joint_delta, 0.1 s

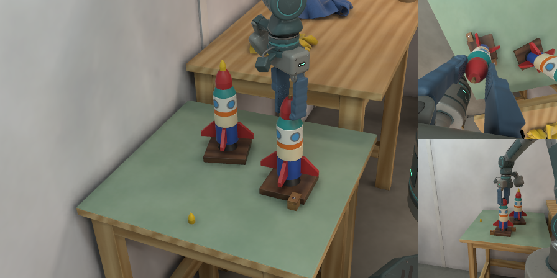R joints -33 17 105 0 58 160, 449 275 209, 0 0 -100, 80 -60 0, 40. Torso joints 80. Base. Camera 151 1320 823, 36 -77 -54, -92 -38 -7

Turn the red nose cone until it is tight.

R500503497500501502490 B500500500
